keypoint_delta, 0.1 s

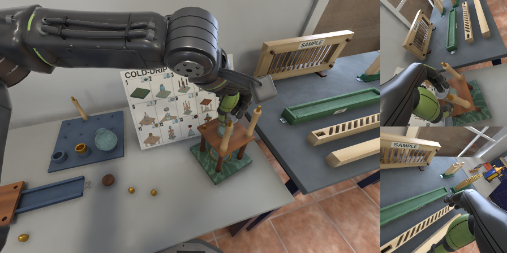R 531 211 409, 0 100 -1, 66 0 75, 96, tips 15 -12 123, 21 106 124, 4 106 125, -13 107 122, -28 104 102. L 94 292 284, 3 100 0, -74 2 -67, 29, tips 15 -25 124, 24 -69 125, 6 -70 125, -10 -41 61, -22 -40 55. Base. Camera 1302, 0 75 66, 100 0 0

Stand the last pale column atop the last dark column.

R500500500t500500500 L473490513496501496502501504t500500500i500499500m500501500r500500502l500500501 B500500500
